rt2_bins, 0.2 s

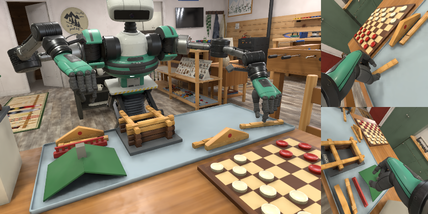R 574 -295 180, 0 0 -100, 82 57 0, 12, tips 15 28 125, 15 66 126, 6 43 74, -10 40 66, -22 39 59. L 712 274 45, 0 0 -100, -96 28 0, 13, tips 15 -28 125, 15 -67 126, 6 -43 74, -10 -40 66, -21 -39 60. Base. Camera 1216 -326 340, -88 36 -32, 40 91 -6

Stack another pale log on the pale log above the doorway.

0 128 128 128 128 128 128 222 128 128 128 128 128 128 128 128 128 128 128 128 128 128 128 129 131 127 129 128 127 222 128 128 128 128 128 128 128 128 128 128 128 128 128 128 128 128 128 128
